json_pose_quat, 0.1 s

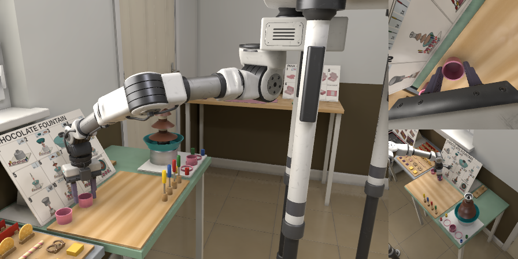R 782 134 40, 0 0 -100, -64 -77 0, 47. Base. Camera 176 947 562, 26 -92 -29, -96 -27 0
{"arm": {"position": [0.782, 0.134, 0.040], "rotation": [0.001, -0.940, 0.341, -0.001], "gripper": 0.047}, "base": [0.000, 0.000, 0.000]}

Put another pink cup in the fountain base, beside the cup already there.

{"arm": {"position": [0.780, 0.131, 0.058], "rotation": [0.001, -0.934, 0.358, -0.001], "gripper": 0.035}}
